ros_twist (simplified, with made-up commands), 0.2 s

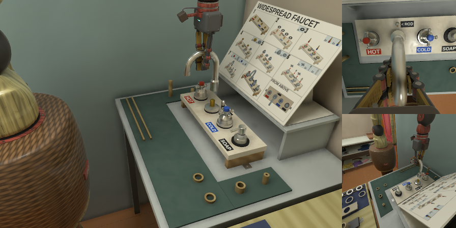R 588 230 238, 0 0 -100, 24 -97 0, 15. Camera 398 -597 599, 8 83 -55, 100 -10 -1

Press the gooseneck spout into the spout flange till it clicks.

twist: {linear: {x: 0.002, y: 0.002, z: -0.115}, angular: {x: 0.00, y: 0.00, z: 0.00}}
gripper: {position: 0.006}
